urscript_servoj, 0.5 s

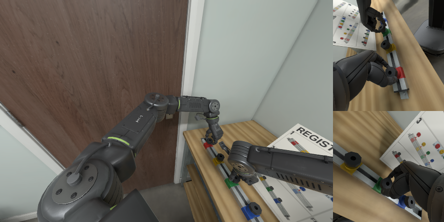R joints 108 4 -122 100 81 -73 131, 474 20 57, -15 11 -98, 81 -55 -19, 17, tips 11 19 104, 12 60 105, 5 38 53, -8 35 47, -18 35 43. L joints 89 34 -103 63 123 -72 -83, 580 190 58, 5 17 -98, 24 95 18, 16, tips 15 -19 105, 12 -59 105, 6 -38 53, -9 -36 47, -18 -35 42. Torso joints 680. Base. Camera 116 64 548, 57 59 -57, 71 -70 0
servoj([1.8817, 0.0613, -2.1330, 1.7371, 1.4206, -1.2725, 2.2822]) # right
rq_move(202) # right
set_thumb([0.011, 0.019, 0.104]) # right
set_index([0.012, 0.060, 0.105]) # right
set_middle([0.005, 0.038, 0.053]) # right
set_ring([-0.008, 0.035, 0.047]) # right
set_little([-0.018, 0.035, 0.043]) # right
servoj([1.5606, 0.5955, -1.8037, 1.1051, 2.1432, -1.2609, -1.4468]) # left
rq_move(203) # left
set_thumb([0.015, -0.019, 0.105]) # left
set_index([0.012, -0.059, 0.105]) # left
set_middle([0.006, -0.038, 0.053]) # left
set_ring([-0.009, -0.036, 0.047]) # left
set_little([-0.018, -0.035, 0.042]) # left
set_torso([0.680])
set_base([0.000, 0.000, 0.0000])

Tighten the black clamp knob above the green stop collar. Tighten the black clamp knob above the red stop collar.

servoj([1.8998, 0.0284, -2.1511, 1.7099, 1.4852, -1.2831, 2.3561]) # right
rq_move(176) # right
set_thumb([0.012, 0.012, 0.104]) # right
set_index([0.012, 0.066, 0.105]) # right
set_middle([0.005, 0.038, 0.054]) # right
set_ring([-0.008, 0.034, 0.048]) # right
set_little([-0.018, 0.034, 0.044]) # right
servoj([1.5614, 0.5678, -1.8058, 1.0660, 2.1491, -1.3164, -1.5444]) # left
rq_move(178) # left
set_thumb([0.016, -0.013, 0.105]) # left
set_index([0.012, -0.066, 0.106]) # left
set_middle([0.006, -0.038, 0.054]) # left
set_ring([-0.009, -0.035, 0.048]) # left
set_little([-0.018, -0.034, 0.043]) # left
set_base([0.000, 0.000, -0.0004])
